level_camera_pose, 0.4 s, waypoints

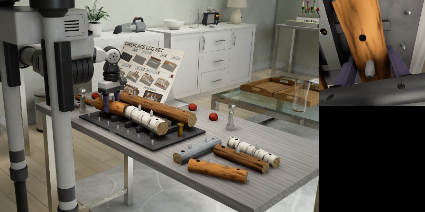R -189 509 1571, -1 100 -1, -59 -1 -81, 51. Base. Camera 565, 1 30 95, 100 -2 0
R453627643499600499441499419051 B500500500

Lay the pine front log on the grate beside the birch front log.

R453629642499600499441499419061
